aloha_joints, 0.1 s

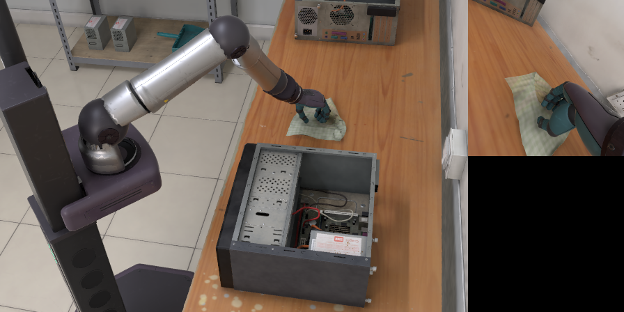R joints 11 67 24 82 61 -25 -67, 702 35 16, 9 -1 -100, 98 -18 9, 22, tips 15 29 124, 21 66 125, 4 66 125, -12 67 122, -28 69 109. Torso joints 692. Camera -205 -1105 1252, 35 63 -69, 84 -53 -7
[0.193, 1.164, 0.414, 1.437, 1.063, -0.439, -1.166, 0.23, 0.015, 0.029, 0.124, 0.021, 0.066, 0.125, 0.004, 0.066, 0.125, -0.012, 0.067, 0.122, -0.028, 0.069, 0.109, 0.692]

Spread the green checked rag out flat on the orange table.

[0.175, 1.169, 0.389, 1.407, 1.145, -0.409, -1.243, 0.45, 0.015, 0.012, 0.124, 0.021, 0.071, 0.125, 0.004, 0.071, 0.125, -0.012, 0.071, 0.122, -0.028, 0.074, 0.109, 0.692]
